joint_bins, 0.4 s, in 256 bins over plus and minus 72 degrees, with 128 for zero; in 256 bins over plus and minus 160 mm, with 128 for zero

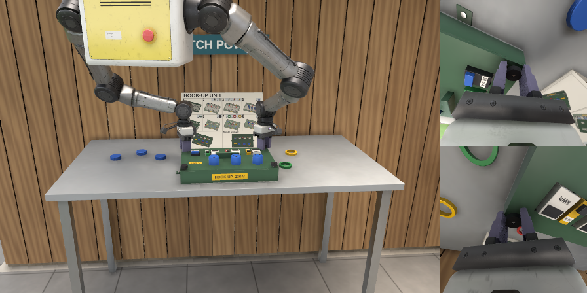R joints 30 49 -64 80 56 -62 -19, 439 -378 77, 0 0 -100, -77 64 0, 26. L joints 39 10 -91 83 40 -76 20, 349 -34 77, 0 0 -100, 86 50 0, 26. Torso joints 602. Base. Camera -1127 -470 614, 93 17 -33, 19 -98 0

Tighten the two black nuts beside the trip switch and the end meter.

121 125 141 128 123 123 206 1 142 126 108 128 140 139 57 1 128 128 128 128
